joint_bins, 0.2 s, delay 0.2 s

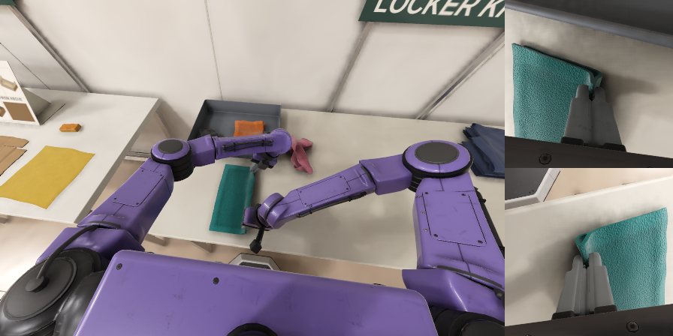R joints 92 22 59 128 -108 -49 129, 276 50 854, 0 42 -91, -1 91 42, 4. L joints 76 5 84 67 -67 -125 -72, 519 51 856, -1 42 -91, 0 -91 -42, 4. Torso joints 782. Base. Head 7 57. Camera 120 8 1484, 54 7 -84, 12 -99 0

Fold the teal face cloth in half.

128 129 128 128 128 129 127 0 127 127 130 126 127 127 128 0 128 128 128 128 128 128
